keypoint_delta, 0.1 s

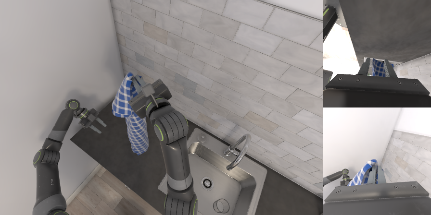R -56 395 367, -48 16 86, 78 -36 51, 4. L -309 918 457, 64 71 -29, 41 0 91, 40. Camera 1267, 5 83 56, 100 -6 0

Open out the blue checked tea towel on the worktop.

R500500500497501498504498502 L500500500
